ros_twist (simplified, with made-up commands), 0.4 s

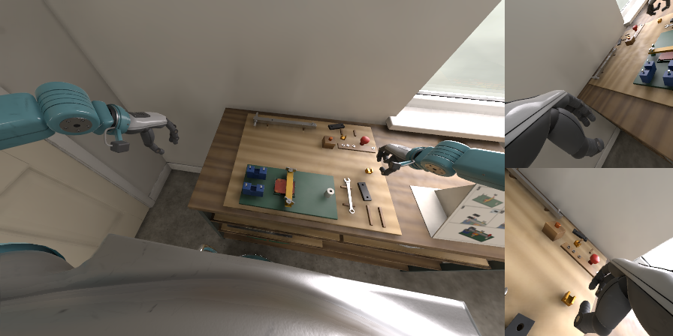R 550 -403 57, 0 0 -100, 100 0 0, 14, tips 17 26 106, 17 68 108, 6 44 74. L 411 320 199, 0 0 -100, -94 34 0, 33, tips 15 -23 124, 23 -70 126, 7 -71 126. Base. Camera 129 12 590, 53 9 -85, 17 -99 0

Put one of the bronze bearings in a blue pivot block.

right_twist: {linear: {x: -0.004, y: 0.024, z: -0.040}, angular: {x: 0.02, y: 0.00, z: 0.08}}
right_gripper: {position: 0.015}
right_thumb: {thumb_x: 0.000, thumb_y: 0.000, thumb_z: 0.000}
right_index: {index_x: 0.000, index_y: 0.000, index_z: 0.000}
right_middle: {middle_x: 0.000, middle_y: 0.000, middle_z: 0.000}
left_twist: {linear: {x: 0.000, y: 0.000, z: 0.000}, angular: {x: 0.00, y: 0.00, z: 0.00}}
left_gripper: {position: 0.033}
left_thumb: {thumb_x: 0.000, thumb_y: 0.000, thumb_z: 0.000}
left_index: {index_x: 0.000, index_y: 0.000, index_z: 0.000}
left_middle: {middle_x: 0.000, middle_y: 0.000, middle_z: 0.000}
cmd_vel: {linear: {x: 0.000, y: 0.000}, angular: {z: 0.000}}
